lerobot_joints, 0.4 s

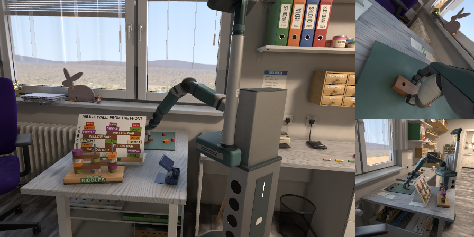R joints -12 61 77 5 -7, 735 160 781, 2 -7 -100, 95 31 0, 27, tips 15 25 124, 24 64 126, 6 68 124. Torso joints 613. Base. Camera -703 925 1341, 79 -57 -23, -58 -81 4
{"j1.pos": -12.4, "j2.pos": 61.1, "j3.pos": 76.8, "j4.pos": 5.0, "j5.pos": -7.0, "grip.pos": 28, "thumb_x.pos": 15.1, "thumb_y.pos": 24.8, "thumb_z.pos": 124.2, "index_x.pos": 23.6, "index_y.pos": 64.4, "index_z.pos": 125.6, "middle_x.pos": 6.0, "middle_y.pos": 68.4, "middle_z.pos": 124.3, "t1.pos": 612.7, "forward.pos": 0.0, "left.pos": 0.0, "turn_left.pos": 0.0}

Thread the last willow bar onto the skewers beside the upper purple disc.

{"j1.pos": -11.7, "j2.pos": 61.3, "j3.pos": 76.9, "j4.pos": 4.5, "j5.pos": 9.2, "grip.pos": 12, "thumb_x.pos": 16.5, "thumb_y.pos": 36.8, "thumb_z.pos": 121.3, "index_x.pos": 22.6, "index_y.pos": 57.4, "index_z.pos": 123.6, "middle_x.pos": 5.8, "middle_y.pos": 63.6, "middle_z.pos": 123.0, "t1.pos": 612.7, "forward.pos": 0.0, "left.pos": 0.0, "turn_left.pos": 0.0}
